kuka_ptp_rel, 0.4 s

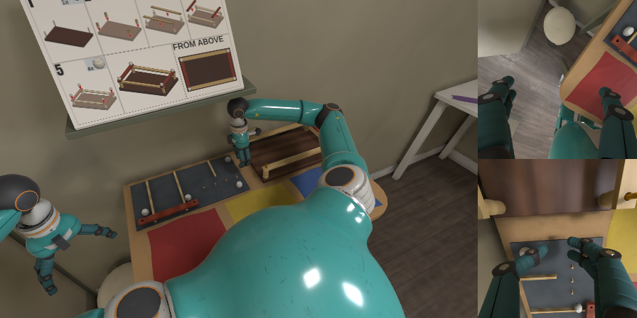R joints 92 68 -54 108 -91 99 71, 496 -214 67, 0 -1 -100, -98 18 0, 30, tips 0 -24 145, 12 23 147, -12 23 147. L joints 104 114 -55 134 -62 94 -20, 332 330 184, 0 -1 -100, 34 -94 1, 126, tips 0 75 145, 12 -74 147, -12 -74 147. Torso joints 380. Base. Camera -74 147 719, 61 -38 -69, -55 -84 -3

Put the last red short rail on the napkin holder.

R: PTP_REL {A1 4.22, A2 -11.61, A3 -2.66, A4 -1.27, A5 -2.51, A6 1.87, A7 9.25}
R: GRIP(30.6)
